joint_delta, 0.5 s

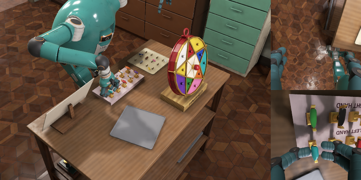R joints 103 110 -82 118 -69 68 127, 419 -368 47, 3 21 -98, 15 97 21, 19, tips 0 -18 130, 12 18 131, -12 18 131. L joints 114 115 -60 122 -62 103 -51, 362 379 211, 1 0 -100, 0 -100 0, 126, tips 0 75 145, 12 -74 147, -12 -74 147. Torso joints 364. Base. Camera 1063 -1255 1090, -35 64 -68, 87 50 2

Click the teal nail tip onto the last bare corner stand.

R504501507498505510501501t500500500i500500500m500500500
